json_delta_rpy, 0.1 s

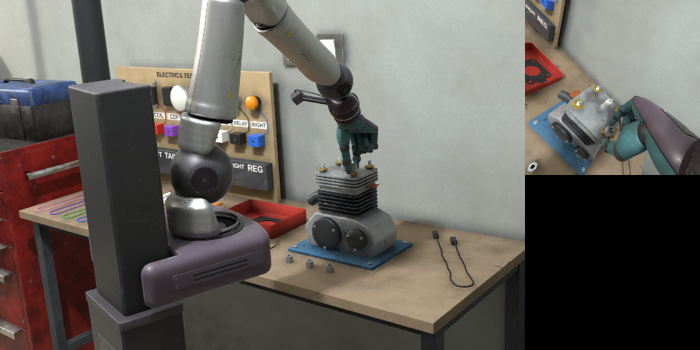R 492 104 1021, -1 0 -100, 88 48 -1, 16, tips 15 25 124, 16 68 126, 6 44 74, -10 40 66, -21 39 59. Base. Camera -523 -1169 1451, 50 82 -26, 84 -54 -7

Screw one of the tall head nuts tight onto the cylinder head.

{"arm": {"position": {"x": 0.1, "y": 0.8, "z": 0.1}, "rotation": {"roll": 0.0, "pitch": -0.1, "yaw": 11.1}, "grip": 0.17}}
